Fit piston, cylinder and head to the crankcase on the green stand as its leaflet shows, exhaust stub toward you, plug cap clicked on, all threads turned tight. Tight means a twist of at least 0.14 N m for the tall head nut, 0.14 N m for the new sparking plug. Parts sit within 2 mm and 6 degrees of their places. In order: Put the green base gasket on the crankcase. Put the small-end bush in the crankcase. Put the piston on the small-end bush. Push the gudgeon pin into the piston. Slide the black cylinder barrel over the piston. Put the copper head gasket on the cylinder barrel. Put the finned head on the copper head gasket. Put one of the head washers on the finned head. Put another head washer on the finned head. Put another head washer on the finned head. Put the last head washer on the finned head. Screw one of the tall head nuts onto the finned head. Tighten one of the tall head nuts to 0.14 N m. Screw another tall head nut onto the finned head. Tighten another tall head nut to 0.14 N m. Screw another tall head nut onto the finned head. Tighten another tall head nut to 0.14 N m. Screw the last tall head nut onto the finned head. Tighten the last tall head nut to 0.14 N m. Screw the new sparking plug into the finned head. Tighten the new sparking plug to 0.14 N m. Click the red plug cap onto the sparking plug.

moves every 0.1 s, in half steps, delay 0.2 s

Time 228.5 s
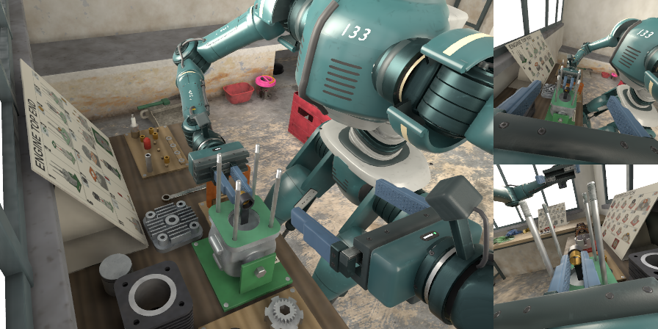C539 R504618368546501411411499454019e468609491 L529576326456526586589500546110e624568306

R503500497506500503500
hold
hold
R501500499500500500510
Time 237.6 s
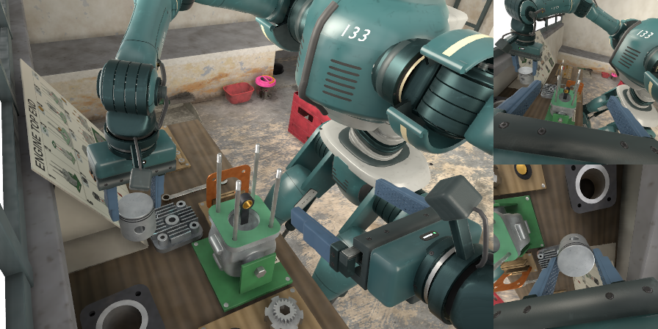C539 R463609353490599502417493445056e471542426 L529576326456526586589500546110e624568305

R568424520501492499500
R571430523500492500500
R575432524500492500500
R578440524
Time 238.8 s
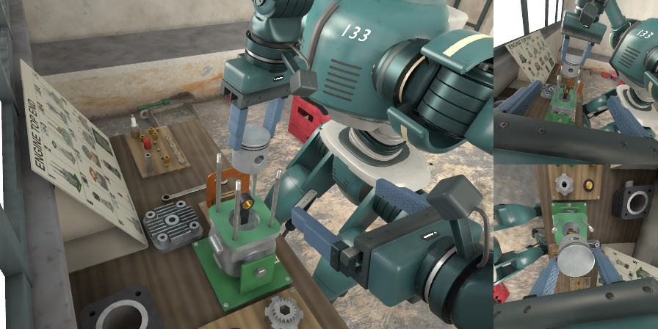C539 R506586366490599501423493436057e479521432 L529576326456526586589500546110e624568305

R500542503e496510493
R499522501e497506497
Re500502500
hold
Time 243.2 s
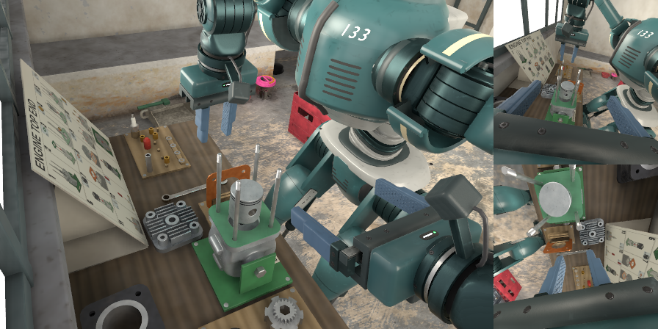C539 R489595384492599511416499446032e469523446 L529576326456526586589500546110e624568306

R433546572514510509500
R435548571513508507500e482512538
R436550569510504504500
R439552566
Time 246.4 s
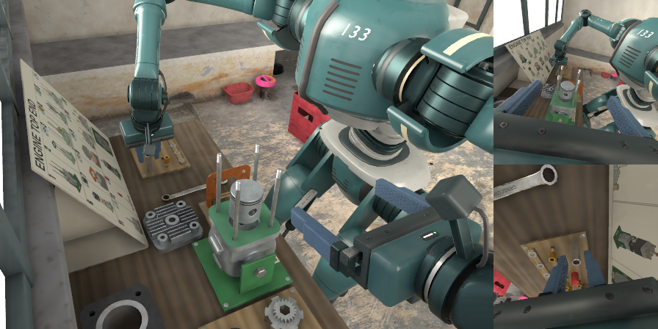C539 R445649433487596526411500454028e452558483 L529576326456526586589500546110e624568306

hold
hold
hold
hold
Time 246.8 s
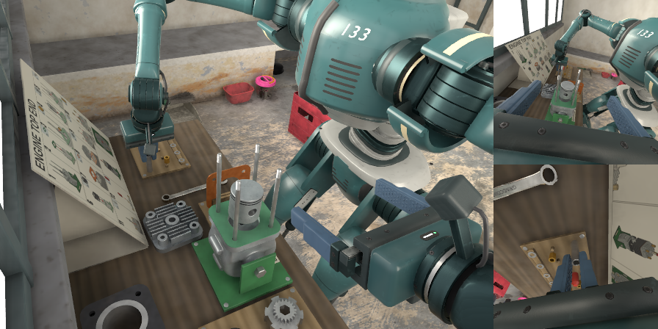C539 R445649433486596526411500454014e452558483 L529576326456526586589500546110e624568306

hold
R500478500
R501458499499500499500
R513454490487500493500
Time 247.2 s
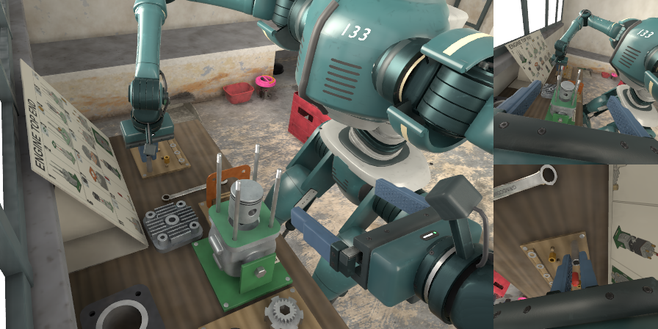C539 R445649433486596526411500454014e452558483 L529576326456526586589500546110e624568306

R523458480477502489500
R531464475472502483500
R537468469469500483500
R538472468469500483500
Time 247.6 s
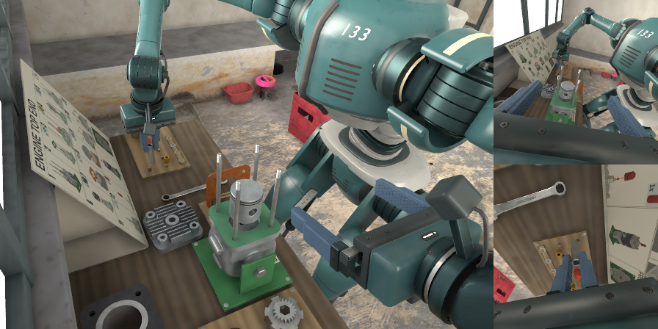C539 R449639430492599514411499454014e454555490 L529576326456526586589500546110e624568306

R540474466468500482500
R540476466468500482500e513504535
R540476466469500483500
R540476466469500483500
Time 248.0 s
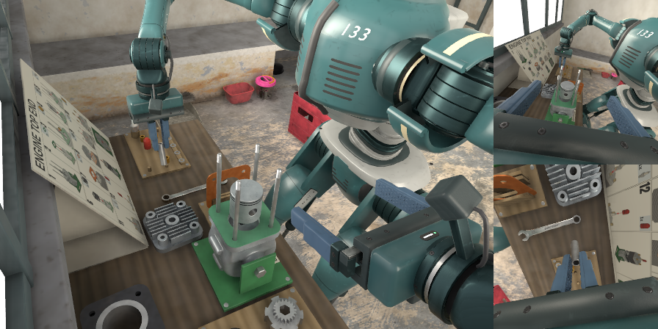C539 R458633423505599490411500454014e457556499 L529576326456526586589500546110e624568306

R540478466468500482500
R540480466468500482500
R541480465469502483500
R541480465468502484500
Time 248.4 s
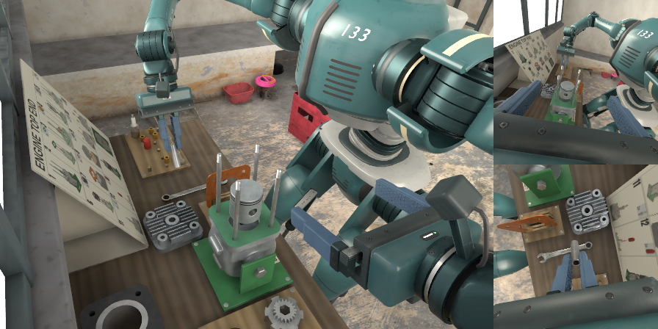C539 R466628415518592466411500454014e459558506 L529576326456526586589500546110e624568306

R541480465468500484500
R541480465469500483500
R541482465469500483500
R543482463468500482500
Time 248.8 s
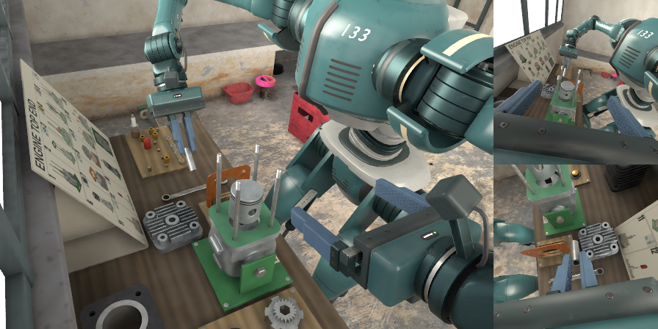C539 R475624407528579445411500454014e461563510 L529576326456526586589500546110e624568305

R541482462468500482500
R540484461468500484500
R541486462468500484500
R540486461469500483500
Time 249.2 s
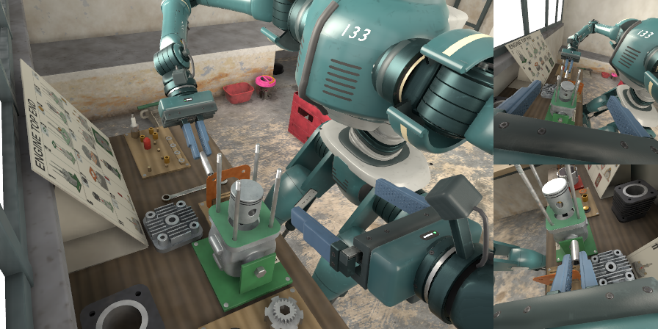C539 R485620398537558428411500454014e462569511 L529576326456526586589500546110e624568305

R538488459470502484500
R533492459476502487500
R526496463486500491500
R514498477
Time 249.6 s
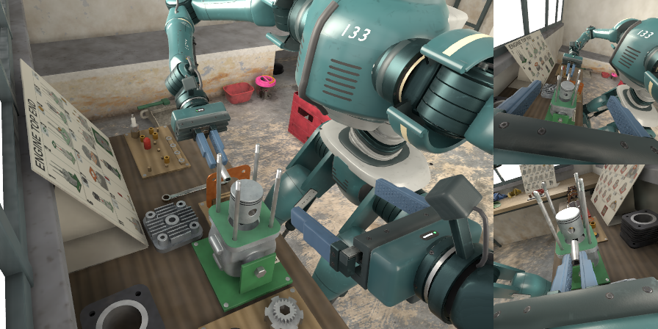C539 R493617389542536417411500455014e462580509 L529576326456526586589500546110e624568305

R506500494499500499500
R501500501
hold
hold
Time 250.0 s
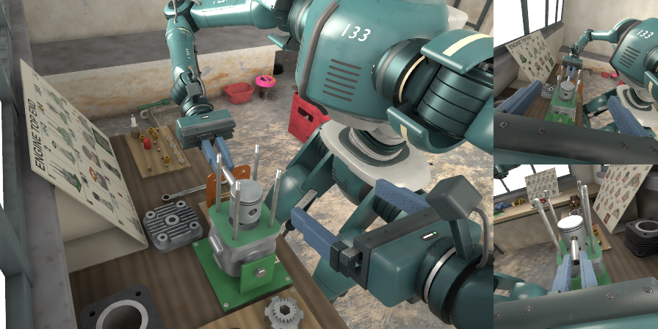C539 R496617385543530415411500454014e462586505 L529576326456526586589500546110e624568305

hold
R506502492497498500500e494500489
R509504483e493506482
R506504486e496506484
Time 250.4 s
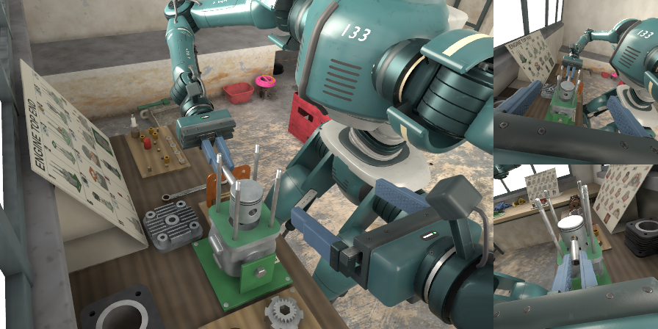C539 R496617385544530415411500454014e462586505 L529576326456526586589500546110e624568305

R503502492e497502489
R506500489e494500486
R507500484e492498480
R510500482e489494477
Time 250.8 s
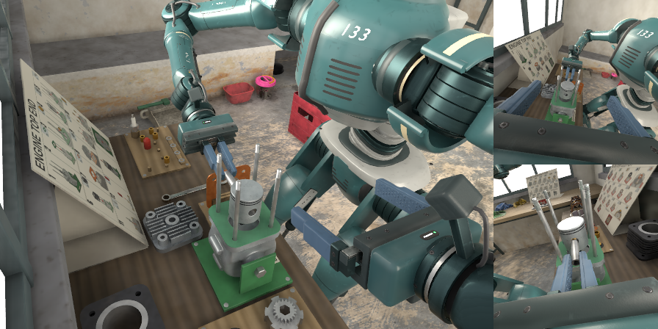C539 R497618382544529415411500454014e460587501 L529576326456526586589500546110e624568305

R511500483e490494476
Re494494486
R501500499
hold
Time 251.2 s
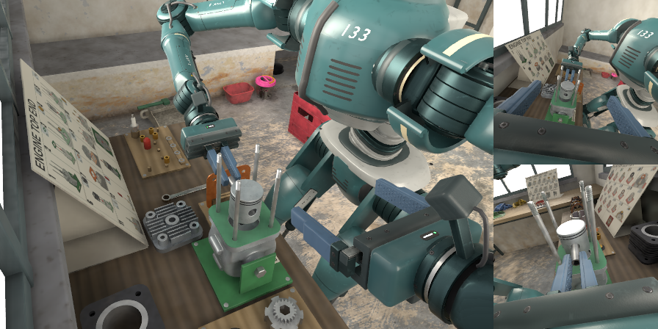C539 R499618378544530415411500454014e458586497 L529576326456526586589500546110e624568306

hold
R500500497
hold
R501500496
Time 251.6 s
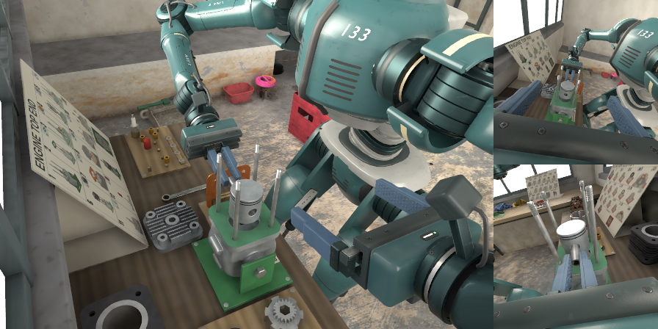C539 R499618378544530415411500454014e458585496 L529576326456526586589500546110e624568306

R503498492
R507500487
R509500486
R509500483
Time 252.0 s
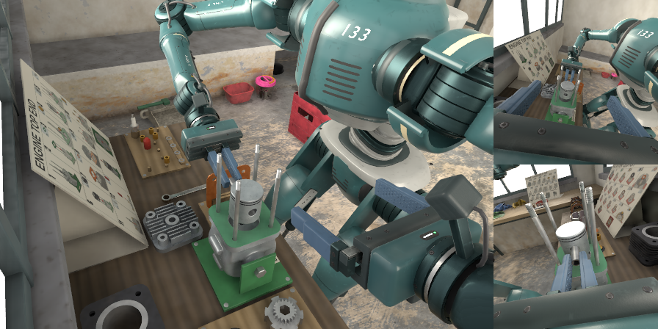C539 R500618376544530415411500454014e457585495 L529576326456526586589500546110e624568306

R510500482
R506500489
R503500497
hold
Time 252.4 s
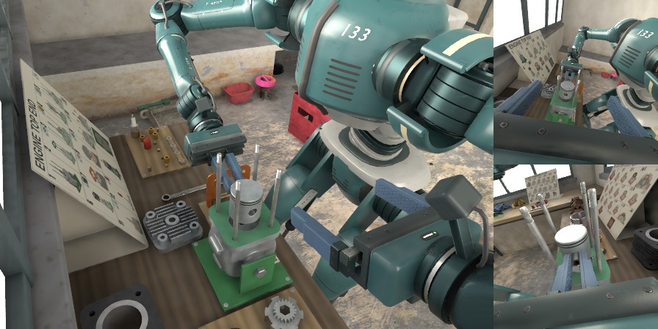C539 R502618373544530415411500454014e455583489 L529576326456526586589500546110e624568306

hold
R500500500499500499510
R500500500499500499508
R500500500500500500500
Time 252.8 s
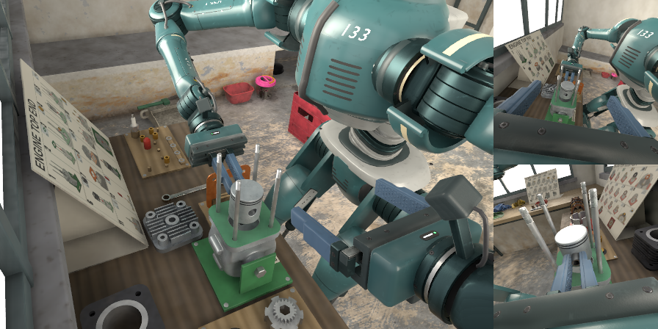C539 R502618373544530415411500454014e455582489 L529576326456526586589500546110e624568306

hold
R499500501
R491500514
R489500525500500500490
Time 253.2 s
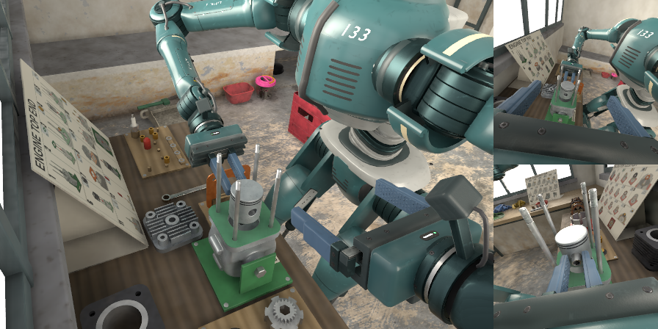C539 R502618373544529415411500454022e455583489 L529576326456526586589500546110e624568306

R500504525501500501500
R511508517
R511506509501500501500
R506502500
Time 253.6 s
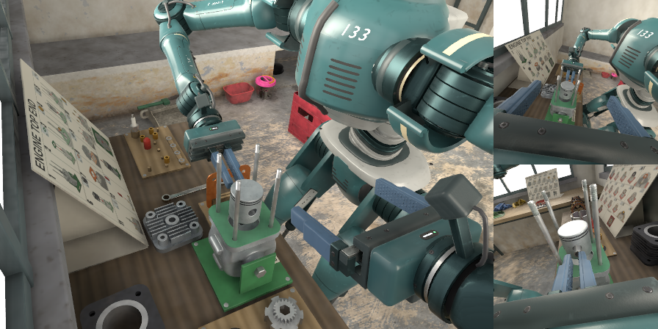C539 R501618377544530415411500454012e457584494 L529576326456526586589500546110e624568306

R506500489
R510500479
R511500480
R509502486
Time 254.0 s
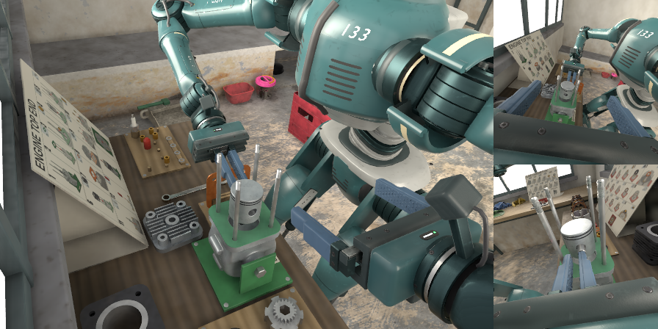C539 R503619376544531415411499454012e456582492 L529576326456526586589500546110e624568306

R504502493
hold
hold
hold
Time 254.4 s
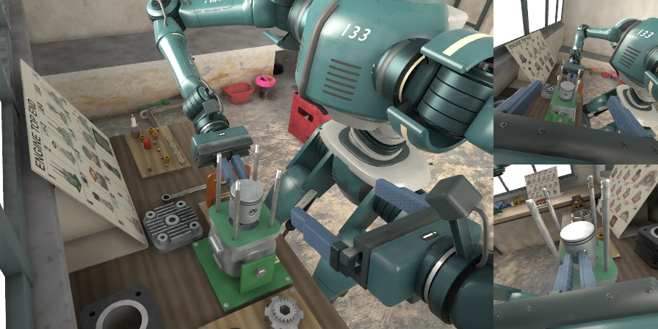C539 R505619374544531415411499454012e454580487 L529576326456526586589500546110e624568306

hold
hold
hold
hold
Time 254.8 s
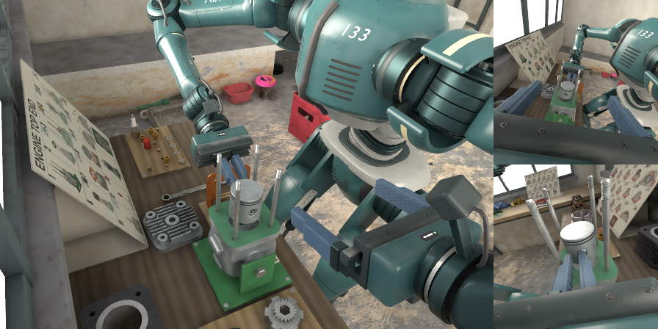C539 R505619374544531415411499454012e454580487 L529576326456526586589500546110e624568306

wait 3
R491500514 L483514500490500496500
R482496532 L463532500480498489460
R474484545 L449544500473498484460
R472466551500500500540 L442550498472498483460
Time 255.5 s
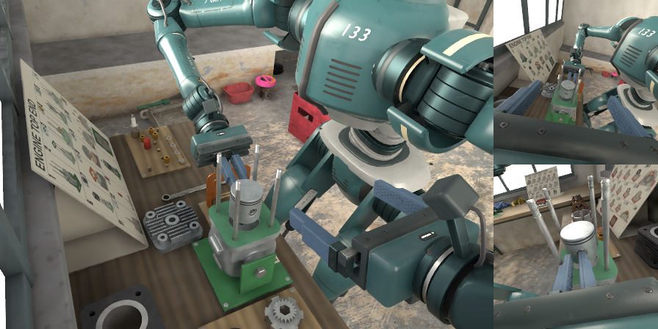C539 R504619375544531416411499454012e455581489 L528577326456529585589500546110e623568305

R472444551499500499540 L438552497470498482460
R474428548496500499540 L439552498468498482460
R476422547497500500540 L441552497468498482461
R476420547499500499540 L441552497469498483500
